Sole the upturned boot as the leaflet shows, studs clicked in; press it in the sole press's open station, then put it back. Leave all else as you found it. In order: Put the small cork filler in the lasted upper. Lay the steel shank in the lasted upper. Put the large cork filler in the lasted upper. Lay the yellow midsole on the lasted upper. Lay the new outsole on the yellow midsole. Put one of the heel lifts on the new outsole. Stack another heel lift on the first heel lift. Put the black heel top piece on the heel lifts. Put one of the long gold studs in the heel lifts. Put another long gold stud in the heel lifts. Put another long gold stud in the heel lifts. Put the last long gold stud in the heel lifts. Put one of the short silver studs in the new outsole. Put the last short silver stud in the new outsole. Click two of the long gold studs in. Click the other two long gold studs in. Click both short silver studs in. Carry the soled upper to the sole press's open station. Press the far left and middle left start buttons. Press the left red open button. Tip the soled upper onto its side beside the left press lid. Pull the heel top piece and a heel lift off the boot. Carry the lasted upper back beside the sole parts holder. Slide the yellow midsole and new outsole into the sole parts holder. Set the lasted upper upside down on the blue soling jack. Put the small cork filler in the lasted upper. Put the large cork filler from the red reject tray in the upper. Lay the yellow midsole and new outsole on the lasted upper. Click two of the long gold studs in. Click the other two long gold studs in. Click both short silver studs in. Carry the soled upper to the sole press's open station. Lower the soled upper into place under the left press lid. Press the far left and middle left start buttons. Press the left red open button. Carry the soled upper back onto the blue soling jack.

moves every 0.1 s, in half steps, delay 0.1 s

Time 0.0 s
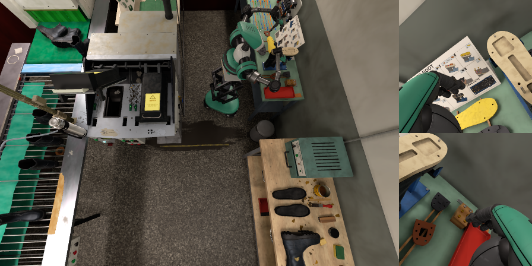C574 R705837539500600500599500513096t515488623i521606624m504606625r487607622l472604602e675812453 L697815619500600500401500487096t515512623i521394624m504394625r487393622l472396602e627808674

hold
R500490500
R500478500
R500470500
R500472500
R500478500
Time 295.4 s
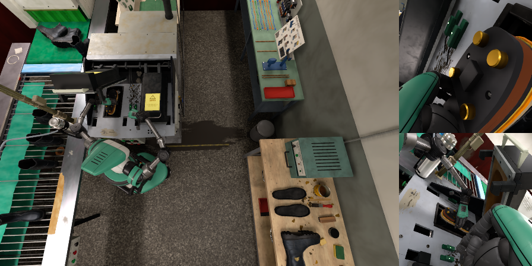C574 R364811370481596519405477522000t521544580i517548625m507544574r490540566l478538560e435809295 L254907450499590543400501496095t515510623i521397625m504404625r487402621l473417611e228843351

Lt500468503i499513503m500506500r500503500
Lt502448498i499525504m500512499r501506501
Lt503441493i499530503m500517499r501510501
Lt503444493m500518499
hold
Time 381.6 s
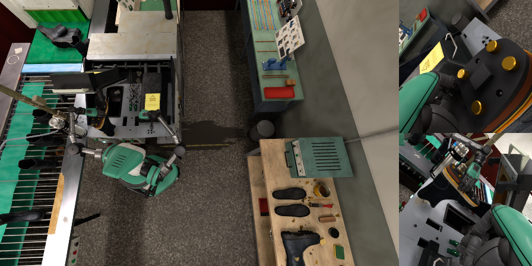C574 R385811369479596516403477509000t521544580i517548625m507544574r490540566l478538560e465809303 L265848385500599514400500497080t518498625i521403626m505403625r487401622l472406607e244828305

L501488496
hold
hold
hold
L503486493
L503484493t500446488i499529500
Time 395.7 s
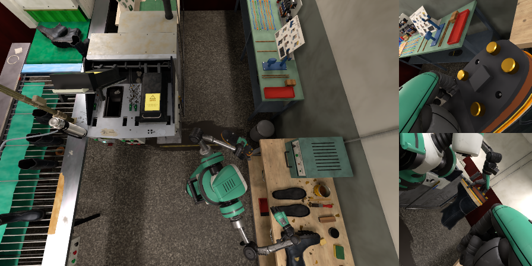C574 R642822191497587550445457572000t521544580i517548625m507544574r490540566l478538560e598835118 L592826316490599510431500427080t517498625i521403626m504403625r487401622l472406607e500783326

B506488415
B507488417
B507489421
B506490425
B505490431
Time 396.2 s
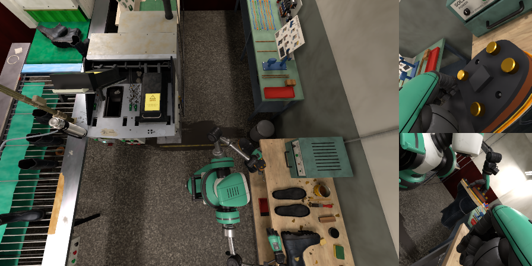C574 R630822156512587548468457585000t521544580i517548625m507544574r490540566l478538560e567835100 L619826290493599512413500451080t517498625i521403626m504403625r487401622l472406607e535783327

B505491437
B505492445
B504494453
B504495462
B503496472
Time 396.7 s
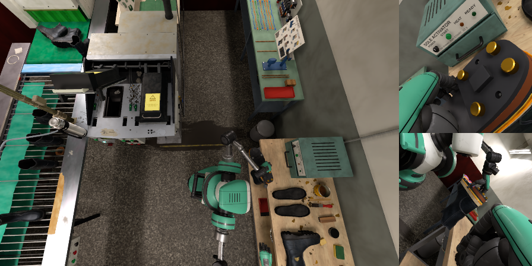C574 R615822134522587545487457589000t521544580i518548625m507544574r490540566l478538560e541835093 L633826267496599514404500471080t517498625i521403626m504403625r487401622l472406607e559783322

B502497482
B500499492
hold
hold
hold
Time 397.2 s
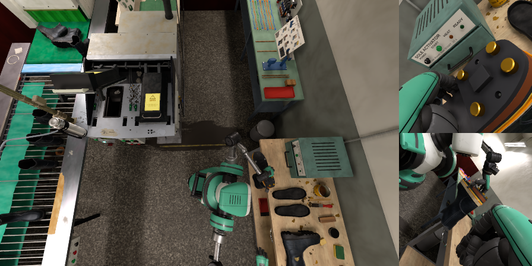C574 R610822129525587543493457590000t521544580i518548625m507544574r490540566l478538560e534835092 L636826261497599514403500476080t517498625i521403626m505403625r487401622l472406607e565783320

hold
hold
hold
Lt502446488
hold
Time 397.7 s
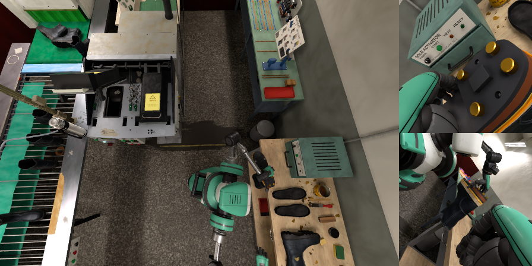C574 R610822129525587543493457590000t521544580i517548625m507544574r490540566l478538560e534835092 L636826261497599514403500476080t517498625i521403626m504403625r487401622l472406607e565783320

hold
hold
hold
hold
hold
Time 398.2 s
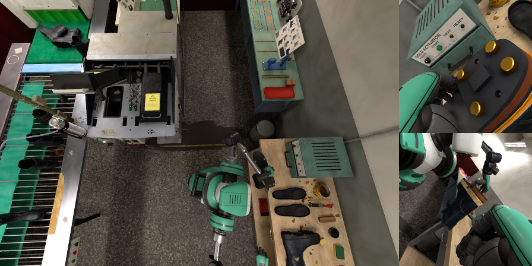C574 R610822129525587543493457590000t521544580i518548625m507544574r490540566l478538560e534835092 L636826261497599514403500476080t518498625i521403626m504403625r487401622l472406607e565783320

hold
hold
R496488500e497488501 L496478499e501492503
R494470500e493468502 L494460500501500498500e502474505
R493452502499500497500e493450502 L494442500e502456507
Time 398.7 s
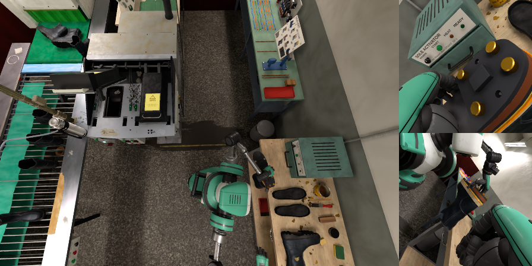C574 R610821129525587543493457590000t521544580i517548625m507544574r490540566l478538560e534834092 L636826261497599514403500476080t518498625i521403626m504403625r487401622l472406607e565783320

R493444502e497446501 L494432500e501446503
R496448500e502450501 L496438500e500446500
R499454497e502454501 L499444497e498448499
R501462498499500502500e500456500 L501454496500500500500e501448498
R501470498e497458501 L503458497e503448499
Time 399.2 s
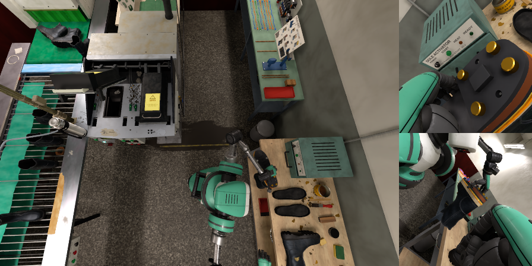C574 R609808129526587543492458590000t521544580i518548625m507544574r490540566l478538560e534822092 L635813262497599514403501476080t518498625i521403626m504403625r487401622l472406607e566771321

R503482499e495464502 L503472499e504458500
L501486498500500500500e506480500
Le504498501
hold
hold
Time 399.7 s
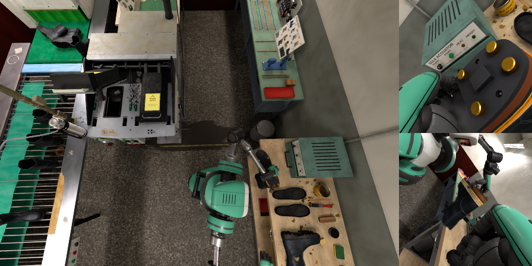C574 R610804129525587543493458590000t521544580i517548625m507544574r490540566l478538560e533815093 L636809261497599514403500477080t518498625i521403626m504403625r487401622l472406607e567763321

hold
L495486496500510500500e516512515
R496498499 L497486490500520500500e530526527
L503488488500528500500
L505488487501532498500
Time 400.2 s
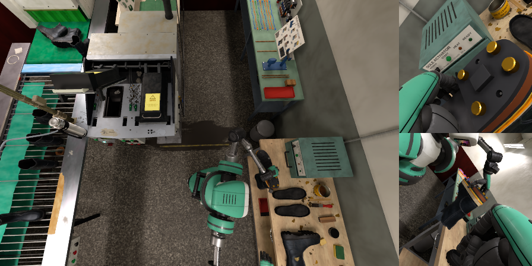C574 R610804129525587543492458590000t521544580i517548625m507544574r490540566l478538560e533815093 L636809260498599513401500483080t518498625i521403626m504403625r487401622l472406607e570766324

L501486486501534498500
L500486485501532498500
L500486485501532498500
L501486486500532500500
L501486486500534500500
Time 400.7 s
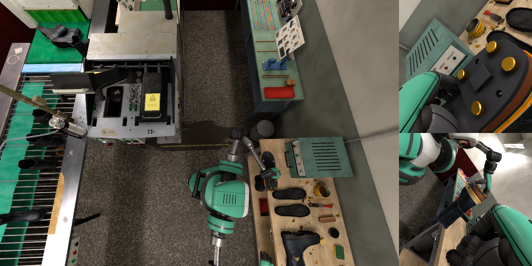C574 R610804129525587543492458590000t521544580i517548625m507544574r490540566l478538560e533815093 L638809257502599514401500512080t518498625i521403626m504403625r487401622l472406607e574772329

L501488486500532500500
L501488486499532497500
L501488487501532498500
L501486487501534498500
L501486486500534500500
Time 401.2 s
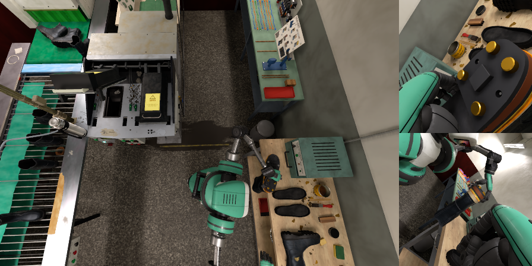C574 R610804129525587543492458590000t521544580i518548625m507544574r490540566l478538560e533815093 L639808253506599513409500540080t518498625i521403626m504403625r487401622l472406607e578778333

L501486486498532499500
L501488486498532499500
L501488486501532498500
L501488486501532498500
L501488486501532498500
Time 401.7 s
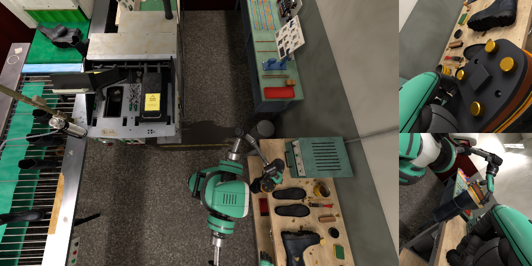C574 R610804129525587543492458590000t521544580i517548625m507544574r490540566l478538560e533815093 L640808250509599511425500566080t518498625i521403626m504403625r487401622l472406607e583782335

L501488487498534499500
L501488487498534499500
L501488487498532499500
L501488486501532498500
L501486486501532498500
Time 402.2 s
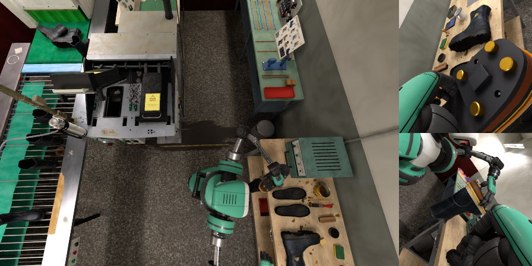C574 R610804129525587543492458590000t521544580i518548625m507544574r490540566l478538560e533815093 L641808246512599507447500585080t518498625i521403626m504403625r487401622l472406607e586785335

L501488486500532500500
L501488487498532499500
L498488488498534499500
L496488488501534498500
L496488488501532498500
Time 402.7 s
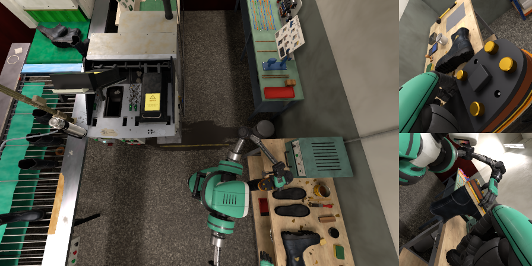C574 R610804129525587543492458590000t521544580i518548625m507544574r490540566l478538560e533815093 L643807243513599503474500597080t518498625i521403626m504403625r487401622l472406607e591784333

L494488487500532500500
L494488489498532499500r501507501
L492490488498534499500
L492490488498534499500
L491490490500532500500
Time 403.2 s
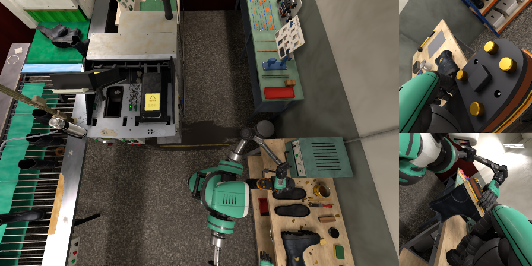C574 R610804129525587543492458590000t521544580i518548625m507544574r490540566l478538560e533815093 L642807239514599499504500600080t518498625i521403626m505403625r488401622l472406607e595783331

L491490490501532498500
L489488489501532498500
L487488489500532500500
L489490489500532500500
L489490489498534499500
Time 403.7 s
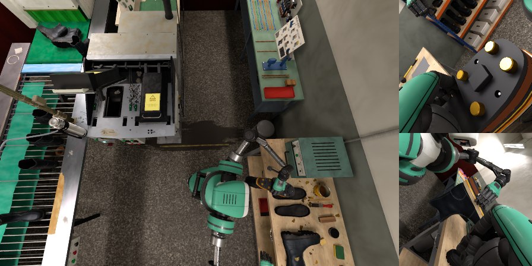C574 R610804129525587543492458590000t521544580i517548625m507544574r490540566l478538560e533815093 L640807236513599496533500595080t518498625i521403626m505403625r488401622l472406607e600782327

L491490490498534499500
L489490489500532500500
L489490489500532500500
L488490491500532500500
L488488491501532498500e527504481
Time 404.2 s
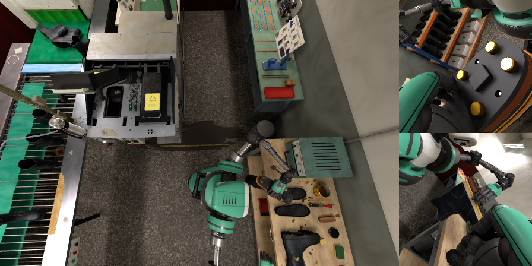C574 R610804129525587543492458590000t521544580i518548625m507544574r490540566l478538560e533815093 L639807233511599492559500581080t518498625i521403626m505403625r488401622l472406607e605780322

L489490489499532497500e532510480
L491490490498534499500
L491490490500534500500e527504474
L491488490500532500500e530508473
L489490489500532500500e526504474
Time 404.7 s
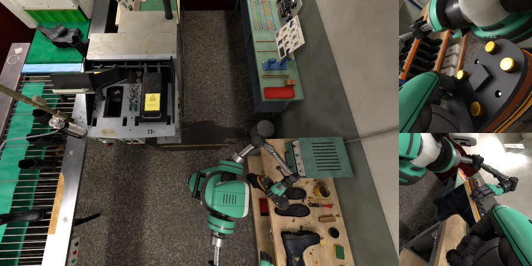C574 R610804129525587543492458590000t521544580i517548625m507544574r490540566l478538560e533815093 L636807230508599489582500557080t518498625i521403626m505403625r488401622l472406607e615782315

L489490489500532500500e520496471
L489490489500534500500e518494471
L489490489500534500500e516494470
L491490490500532500500e514492469
L491490490498532499500e514494469
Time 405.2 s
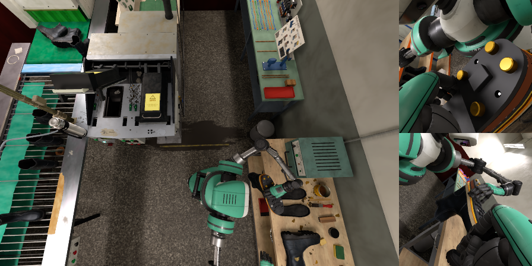C574 R610804129525587543492458590000t521544580i517548625m507544574r490540566l478538560e533815093 L635807228504599487594500533080t518498625i521403626m505403625r488401622l472406607e619781309

L492488488498532499500e514494469
L489490489500534500500e513494468
L489488489500534500500
L489490489500532500500
L491490490500528500500
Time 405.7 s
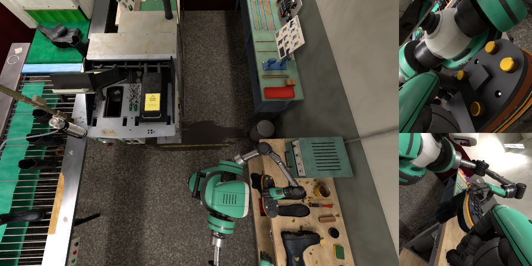C574 R610804129525587543492458590000t521544580i517548625m507544574r490540566l478538560e533815093 L633807225500599486600500504080t518498625i521403626m505403625r488401622l472406607e623780301

L492490493501522498500t500446488r499506500
L494490498500512500500
hold
hold
Lr500507501
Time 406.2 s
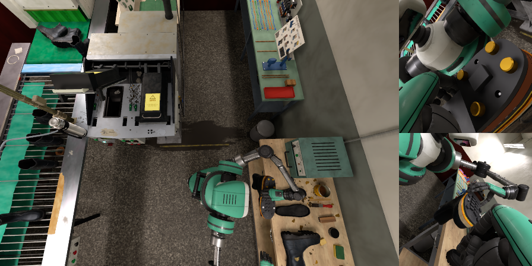C574 R610804129525587543492458590000t521544580i518548625m507544574r490540566l478538560e533815093 L632807223498599487599500488080t518498625i521403626m505403625r487401622l472406607e625780296

hold
hold
hold
L499488504
hold
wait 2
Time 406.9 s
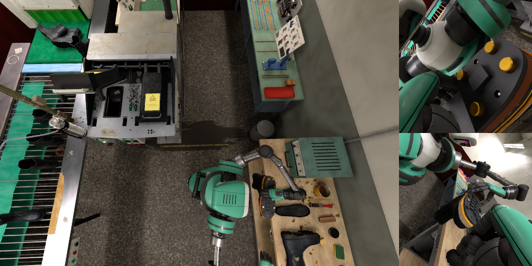C574 R610804129525587543492458590000t521544580i518548625m507544574r490540566l478538560e533815093 L632807224498599487599500489080t518498625i521403626m505403625r487401622l472406607e625780296

L496490500
B500502500
B499508500
B498517499
B497527499
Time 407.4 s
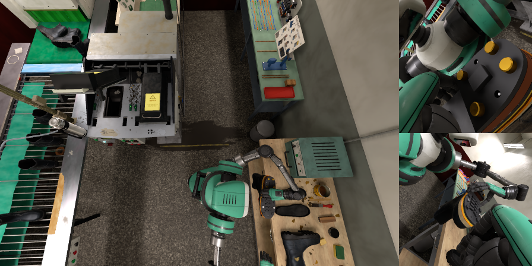C574 R610804129525587543492457590000t521544580i517548625m507544574r490540566l478538560e534815094 L632807224498599487599500489080t518498625i521403626m504403625r487401622l472406607e625780297

B496536499
B495544499
B495550499
B494555499
B494558498
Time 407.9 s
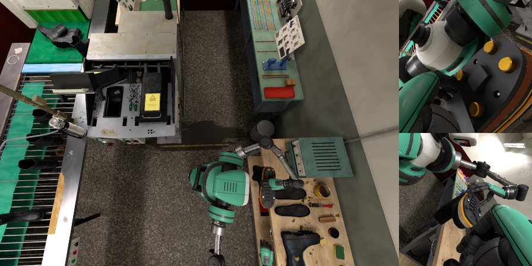C574 R612804149525587543493458590000t521544580i517548625m507544574r490540566l478538560e535815113 L634807243498599487599500488080t518498625i521403626m504403625r487401622l472406607e627780316

B494561498
B494562498
B493562499
B493559498
B494556498
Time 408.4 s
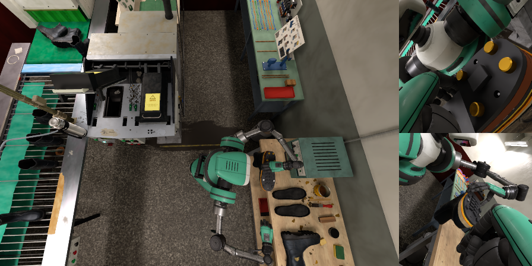C574 R616804180525587542493458590000t521544580i517548625m507544574r490540566l478538560e538815144 L638808274498599487599501488080t518498625i521403626m504403625r487401622l472406607e631780347

R495500496502500501500 B495551498
B495545499
B496538499
R497500497 B497530499
B498521500
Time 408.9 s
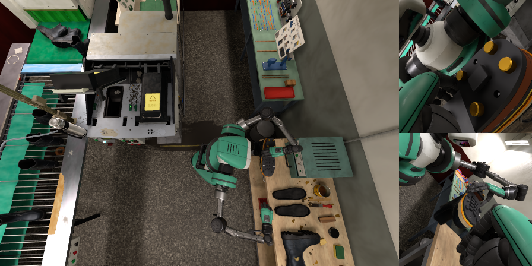C574 R618804205525587543494457590000t521544580i518548625m507544574r490540566l478538560e541815169 L641808299498599486599501487080t518498625i521403626m504403625r487401622l472406607e635780371

B498511500
hold
hold
B500501500
hold
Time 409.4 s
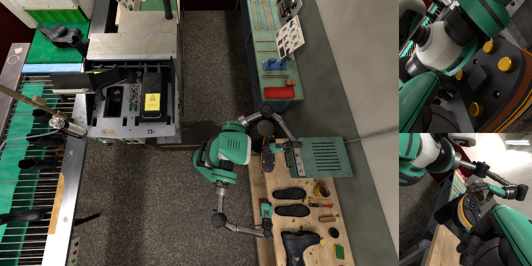C574 R619804210525587543494457590000t521544580i518548625m507544574r490540566l478538560e541815175 L642807304498599487599500487080t518498625i521403626m505403625r487401622l472406607e636780377

B500503500
B500504500
B500505500
B499505500
B499505500
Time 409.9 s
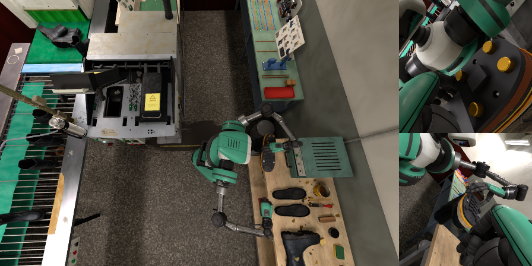C574 R619804212525587543494457590000t521544580i518548625m507544574r490540566l478538560e541815176 L642808306498599487599500487080t518498625i521403626m505403625r487401622l472406607e636780379

B499506500
B500506500
B500507500
B499507500
Lt499446488 B499508499
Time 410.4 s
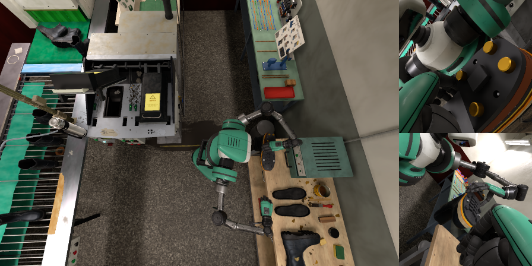C574 R619804215525587543494457590000t521544580i518548625m507544574r490540566l478538560e542815179 L642807309498599487599500487080t518498625i521403626m505403625r487401622l472406607e636780381

B499508499
B499509500
B499509500
B499510500
B499510499
